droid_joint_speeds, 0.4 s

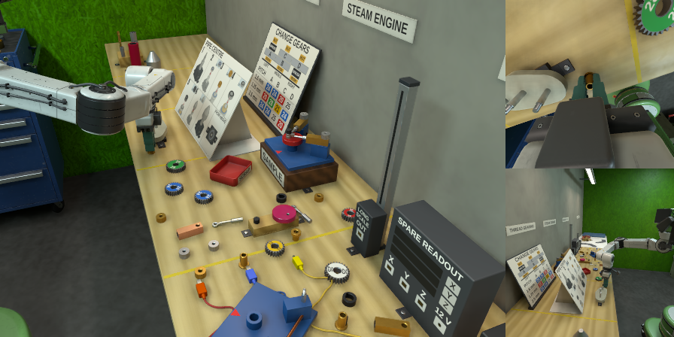R joints 54 82 -100 104 -100 82 -101, 754 0 26, 0 0 -100, -45 -89 0, 15. Torso joints 410. Base. Camera 405 -1162 683, 45 71 -54, 84 -54 0

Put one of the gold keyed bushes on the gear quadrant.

[-0.03, 0.15, 0.19, 0.07, 0.17, 0.14, -0.22, 0.92, 0.008, 0.000, 0.000, 0.000]
